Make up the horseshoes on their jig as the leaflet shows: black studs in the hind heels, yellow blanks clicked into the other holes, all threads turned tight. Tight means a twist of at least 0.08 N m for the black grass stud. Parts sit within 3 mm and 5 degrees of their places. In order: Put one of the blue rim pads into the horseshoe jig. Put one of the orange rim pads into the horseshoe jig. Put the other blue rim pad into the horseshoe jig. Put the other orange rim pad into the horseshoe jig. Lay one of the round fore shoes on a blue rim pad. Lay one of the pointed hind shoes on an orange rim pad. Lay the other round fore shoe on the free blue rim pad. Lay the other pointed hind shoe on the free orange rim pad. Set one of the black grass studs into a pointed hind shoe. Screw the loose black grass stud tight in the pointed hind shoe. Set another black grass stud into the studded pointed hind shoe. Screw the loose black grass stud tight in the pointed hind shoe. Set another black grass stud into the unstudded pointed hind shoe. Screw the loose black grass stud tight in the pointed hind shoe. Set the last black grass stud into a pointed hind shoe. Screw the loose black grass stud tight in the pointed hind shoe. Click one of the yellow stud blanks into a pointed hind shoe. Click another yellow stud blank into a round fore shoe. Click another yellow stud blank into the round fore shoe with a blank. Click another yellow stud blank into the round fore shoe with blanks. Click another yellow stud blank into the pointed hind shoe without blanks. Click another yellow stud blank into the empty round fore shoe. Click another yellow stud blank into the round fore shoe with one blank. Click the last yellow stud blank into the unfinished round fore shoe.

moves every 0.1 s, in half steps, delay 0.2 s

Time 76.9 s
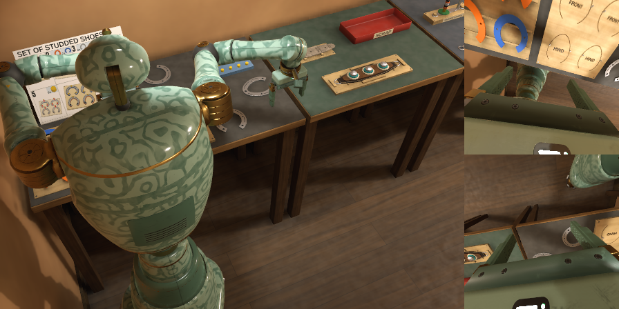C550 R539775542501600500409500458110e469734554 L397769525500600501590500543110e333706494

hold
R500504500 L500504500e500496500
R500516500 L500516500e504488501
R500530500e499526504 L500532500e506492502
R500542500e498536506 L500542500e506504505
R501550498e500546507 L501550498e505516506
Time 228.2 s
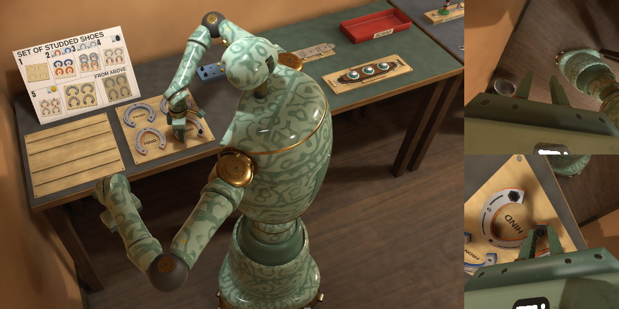C550 R443821540500600500514500401023e475731594 L411799425500600500571500571035e453746366

hold
R500498500500500500485
hold
hold
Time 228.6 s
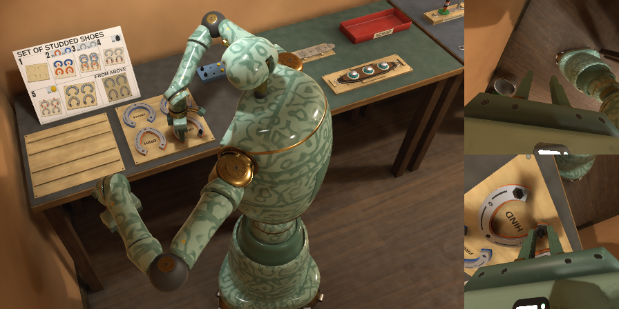C550 R442821540500600500516500401014e475731594 L411799425500600500571500571035e453746366

hold
R500500500500508500500
R500500500500548500494
R500500500500592500500
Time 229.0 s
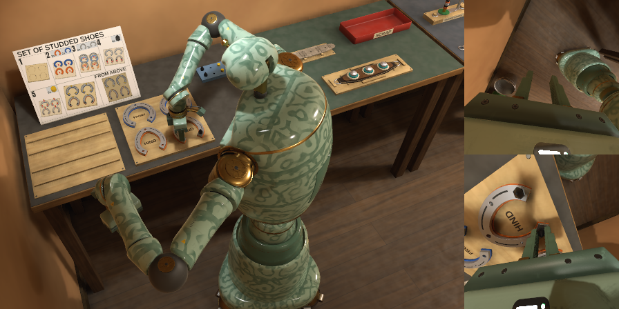C550 R442821540500600500514500401014e475731594 L411799425500600500571500571035e453746366

R501500498498612499500
R501500498498616499500
R503500500498618499500
R503500500497618500500e506530512
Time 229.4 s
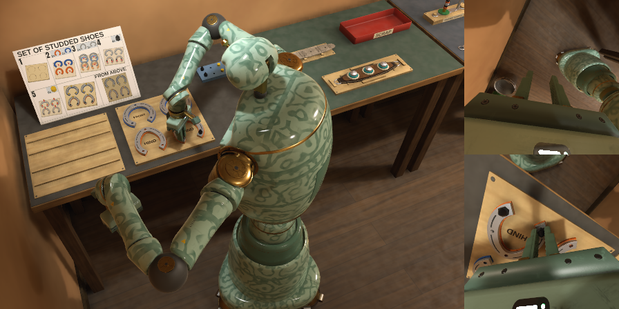C550 R442821540500600500433500426013e476735596 L411799425500600500571500571035e453746366

R503500500497616500500
R500500500498616499500
R500500500498616499500
R501500498499616502500
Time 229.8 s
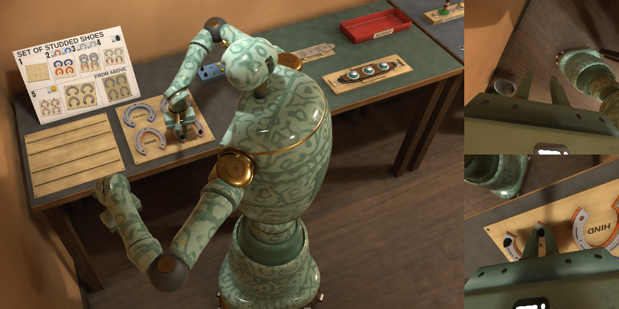C550 R442821540500600500400500504013e477740598 L411799425500600500571500571035e453746366

R501500498499616502500
R500500500498618499500
R500500500498616499500
R500500500499616502500
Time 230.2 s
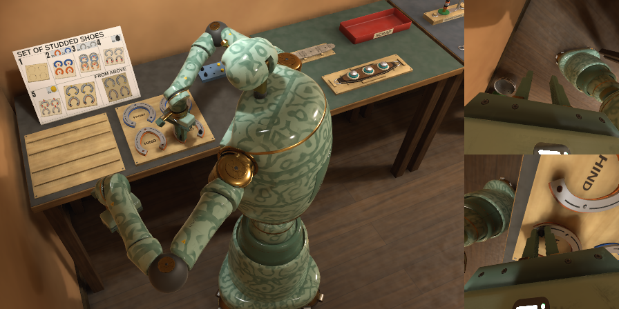C550 R442821540500600500431500572013e478746600 L411799425500600500571500571035e453746366

R503500500499616502500
R503500500497616500500
R500500500498616499500
R500500500498616499500
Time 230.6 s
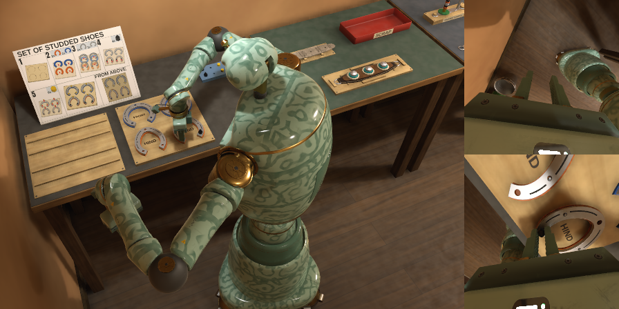C550 R443821540499600500521500598013e480753601 L411799425500600500571500571035e453746366

R500500500498618499500
R503500500498616499500
R503500500500616500500
R503500500500616500500
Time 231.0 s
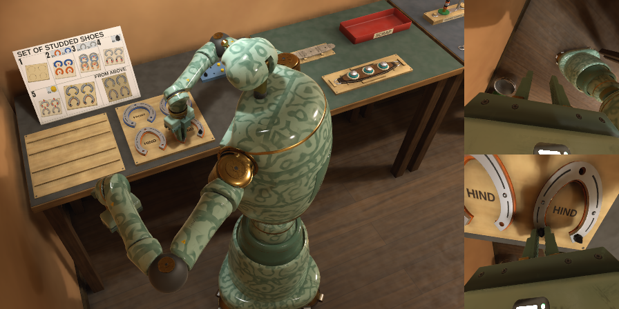C550 R442821540500600500583500556013e481760601 L411799424500600500571500571035e453746366

R500500500497616500500
R500500500497608500500
R500500500500568500500
R501500498500524500500
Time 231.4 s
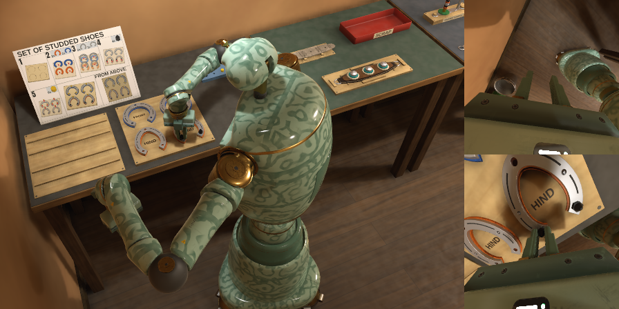C550 R442821540500600500597500475013e483767600 L411799424500600500571500571035e453746366

hold
hold
R500500500500500500510
hold
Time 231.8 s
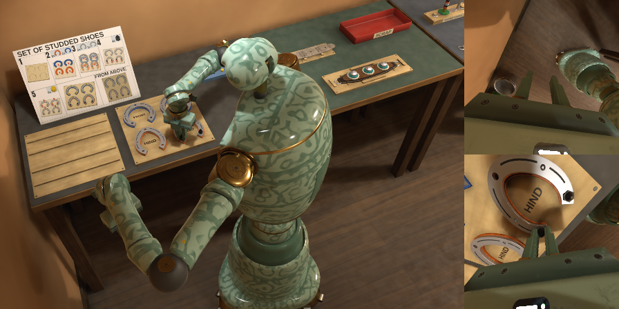C550 R442821540500600500593500464013e483768600 L411799425500600500571500571035e453746366

hold
hold
R503500500500492500500
R503500500500452500500
R500498500500408500500
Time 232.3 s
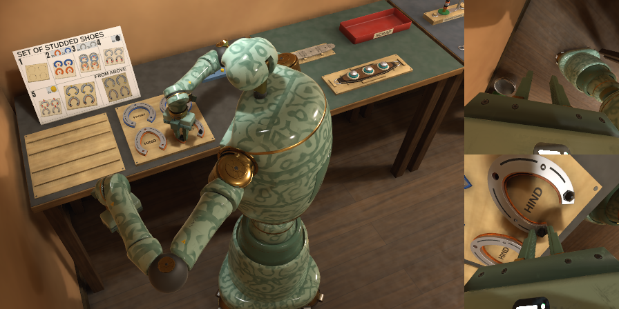C550 R442822540500600500594500465023e483768600 L411799425500600500571500571035e453746366

R500498500500386500500
R500498500502384501500
R500498500502384501500
R500498500500384500500
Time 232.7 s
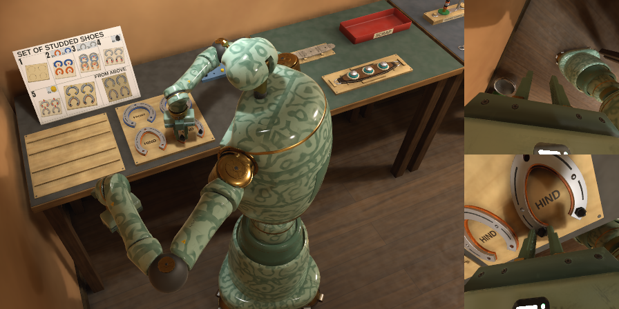C550 R442822540500600500595500531023e481761601 L411799425500600500571500571035e453746366

R500498500500384500500
R501498498500384500500
R501498498502384501500
R500500500502384501500
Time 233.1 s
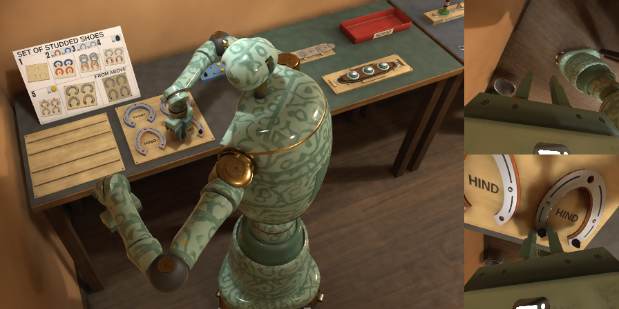C550 R442822540500600500538500593023e480754601 L411799425500600500571500571035e453746366

R502500501500384500500
R502498501500384500500
R500498500500384500500
R501498498500384500500
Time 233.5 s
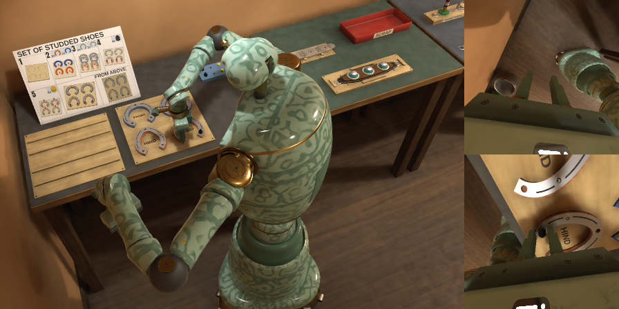C550 R442822540499600500444500583023e479747600 L411799425500600500571500571035e453746366

R501498498500384500500
R500500500502384501500
R500500500502384501500
R502498501500384500500
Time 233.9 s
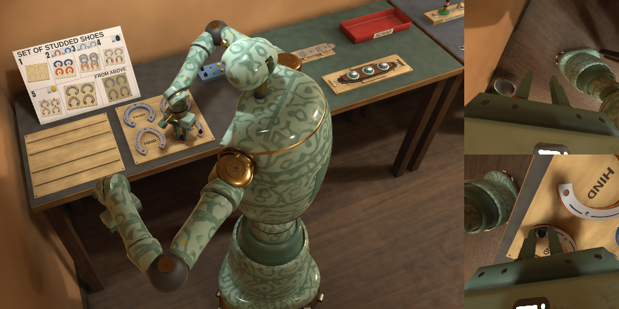C550 R442822540500600499402500521023e477741599 L411799425500600500571500571035e453746366

R503498500500384500500
R500498500502384501500
R500498500502382501500
R500498500501384498500
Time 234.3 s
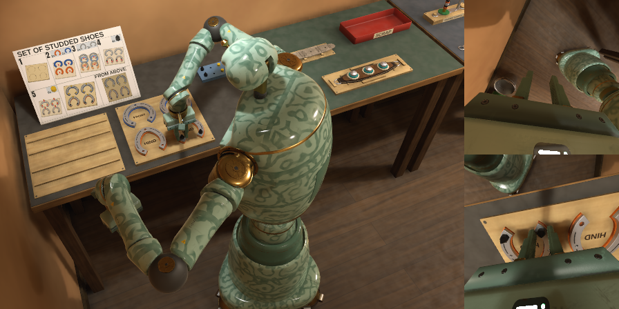C550 R443822540500600499421499439023e476736597 L411799425500600500571500571035e453746366

R502500501503384500500
R500500500502392501500
R501498498500432500500
R503500500500476500500
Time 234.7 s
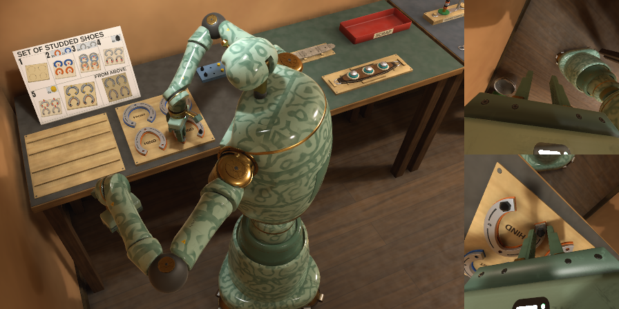C550 R442822540500600500496500400023e475731594 L411799425500600500571500571035e453746366

R500500500500496500500
hold
hold
R503498500500500500485
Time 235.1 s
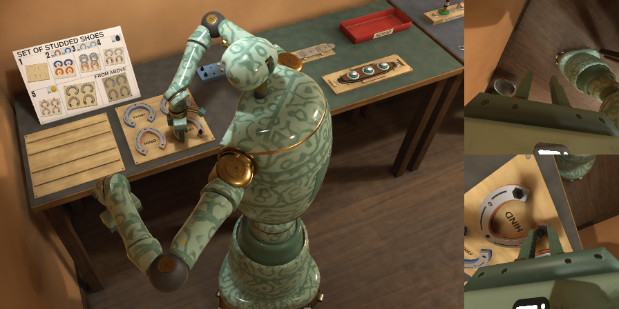C550 R442822540500600500516500401023e475731594 L411799425500600500571500571035e453746366

hold
hold
hold
R500500500500508500500
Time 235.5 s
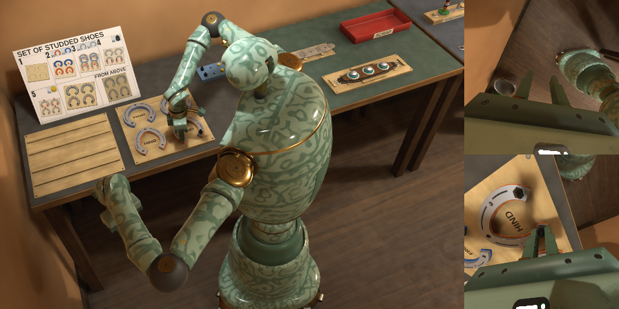C550 R443822540500600500516500401014e475731594 L411799425500600500571500571035e453746366

R500500500500548500494
R500500500500592500500
R500500500498612499500
R501500498497616500500
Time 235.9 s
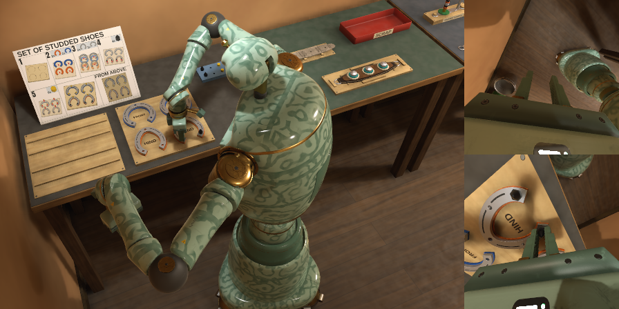C550 R442822540500600500491500400013e475733595 L411799425500600500571500571035e453746366

R503500500499616502500
R503500500498616499500
R500500500498618499500
R500500500497618500500
